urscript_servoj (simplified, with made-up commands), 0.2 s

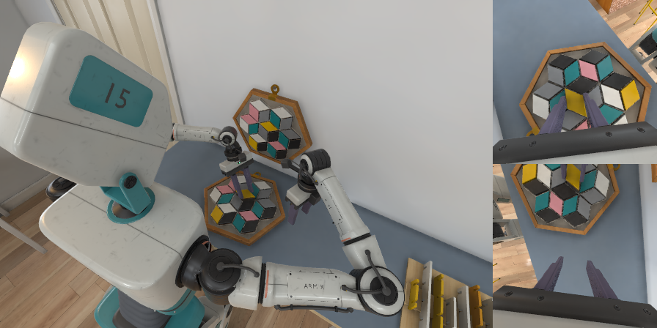R joints 90 72 -71 117 -81 106 -18, 376 -335 153, 0 0 -100, 90 -43 0, 58. L joints 87 8 -90 77 -75 73 -50, 444 -99 60, -17 -37 -91, -90 43 0, 43. Torso joints 314. Base. Camera -75 -358 834, 62 31 -72, 45 -89 0
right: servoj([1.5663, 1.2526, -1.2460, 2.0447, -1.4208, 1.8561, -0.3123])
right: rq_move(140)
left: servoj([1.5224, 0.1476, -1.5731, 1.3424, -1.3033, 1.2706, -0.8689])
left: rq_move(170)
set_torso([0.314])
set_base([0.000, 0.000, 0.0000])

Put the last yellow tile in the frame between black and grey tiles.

left: servoj([1.5092, 0.1491, -1.5800, 1.3403, -1.3116, 1.2601, -0.8760])
left: rq_move(189)
